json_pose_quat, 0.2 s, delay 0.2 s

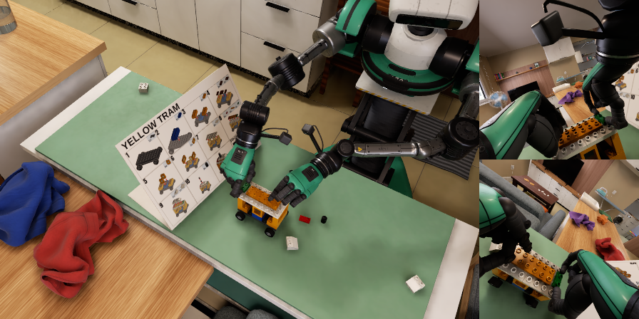R 761 -221 108, -4 9 -100, 100 -1 -4, 16, tips 17 25 107, 18 67 107, 6 45 62, -10 43 55, -22 42 50. L 768 -128 144, 53 -43 -73, -80 4 -60, 0, tips 21 -44 80, 17 -48 124, 6 -44 74, -10 -40 66, -22 -39 59. Base. Camera 1292 95 1017, -53 -33 -78, -53 85 0
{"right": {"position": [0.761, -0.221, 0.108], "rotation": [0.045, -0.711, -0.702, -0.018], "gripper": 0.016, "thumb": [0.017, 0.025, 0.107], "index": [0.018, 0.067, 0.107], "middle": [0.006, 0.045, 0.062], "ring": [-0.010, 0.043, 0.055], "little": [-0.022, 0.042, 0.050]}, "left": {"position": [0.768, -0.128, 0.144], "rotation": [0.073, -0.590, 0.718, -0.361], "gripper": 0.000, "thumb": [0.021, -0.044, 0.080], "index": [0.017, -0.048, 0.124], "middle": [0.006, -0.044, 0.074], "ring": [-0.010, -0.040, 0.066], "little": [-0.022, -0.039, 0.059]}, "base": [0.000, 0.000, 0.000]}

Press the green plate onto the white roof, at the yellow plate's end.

{"right": {"position": [0.761, -0.221, 0.107], "rotation": [0.045, -0.712, -0.700, -0.017], "gripper": 0.000, "thumb": [0.017, 0.034, 0.103], "index": [0.019, 0.057, 0.103], "middle": [0.006, 0.044, 0.063]}, "left": {"position": [0.768, -0.129, 0.144], "thumb": [0.022, -0.045, 0.081], "index": [0.017, -0.047, 0.125]}}
